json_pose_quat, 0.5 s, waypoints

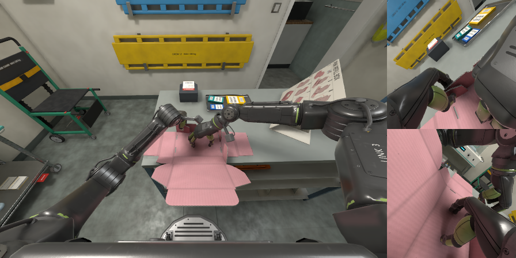R 456 -39 867, 1 1 -100, 3 100 1, 64, tips 16 7 124, 24 86 125, 6 87 125, -10 40 66, -21 39 59. L 540 56 892, 5 0 -100, -99 12 -5, 3, tips 14 -40 121, 23 -59 124, 6 -57 122, -10 -41 57, -22 -41 51. Base. Head 0 49. Camera 100 1 1386, 66 0 -75, 0 -100 0
{"right": {"position": [0.456, -0.039, 0.867], "rotation": [0.003, 0.013, 1.000, 0.003], "gripper": 0.064, "thumb": [0.016, 0.007, 0.124], "index": [0.024, 0.086, 0.125], "middle": [0.006, 0.087, 0.125], "ring": [-0.010, 0.040, 0.066], "little": [-0.021, 0.039, 0.059]}, "left": {"position": [0.540, 0.056, 0.892], "rotation": [0.019, -0.663, 0.748, -0.019], "gripper": 0.003, "thumb": [0.014, -0.040, 0.121], "index": [0.023, -0.059, 0.124], "middle": [0.006, -0.057, 0.122], "ring": [-0.010, -0.041, 0.057], "little": [-0.022, -0.041, 0.051]}, "base": [0.000, 0.000, 0.000], "head": [0.001, 0.850]}

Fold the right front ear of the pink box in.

{"right": {"position": [0.456, -0.040, 0.859], "rotation": [0.000, 0.013, 1.000, 0.003], "gripper": 0.049, "thumb": [0.014, 0.013, 0.124], "middle": [0.006, 0.088, 0.126]}, "left": {"position": [0.544, 0.048, 0.891], "rotation": [0.016, -0.736, 0.676, -0.025], "gripper": 0.000, "thumb": [0.016, -0.042, 0.121], "index": [0.023, -0.056, 0.124], "middle": [0.005, -0.052, 0.121], "ring": [-0.010, -0.042, 0.056]}}
